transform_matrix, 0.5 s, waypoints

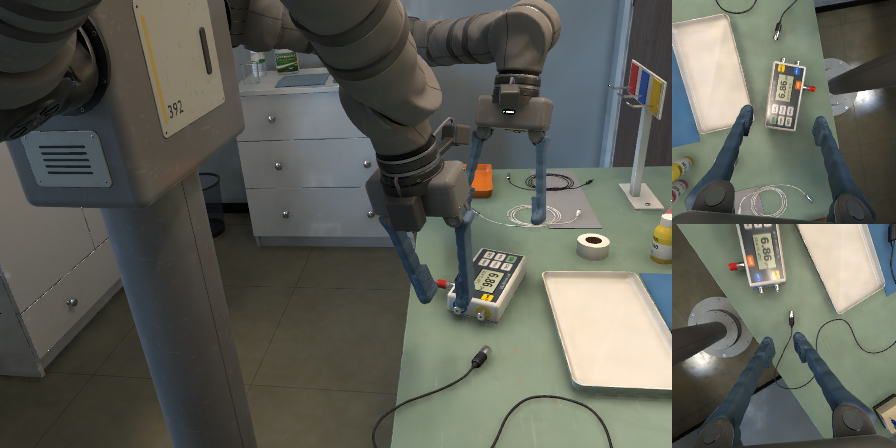R 444 -110 117, 19 13 -97, 94 -29 15, 30. L 507 106 122, -10 -33 -94, -96 30 0, 95. Camera 490 -672 489, -26 86 -44, 96 25 -9
right matrix: 0.268 0.944 0.191 0.444 0.947 -0.294 0.126 -0.110 0.175 0.147 -0.973 0.117; gripper: 0.030
left matrix: -0.278 -0.955 -0.099 0.507 -0.897 0.296 -0.328 0.106 0.342 -0.002 -0.940 0.122; gripper: 0.095

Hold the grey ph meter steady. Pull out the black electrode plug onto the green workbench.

right matrix: 0.269 0.945 0.185 0.438 0.948 -0.294 0.123 -0.112 0.171 0.142 -0.975 0.126
left matrix: -0.279 -0.955 -0.103 0.508 -0.897 0.297 -0.327 0.109 0.342 0.001 -0.940 0.132
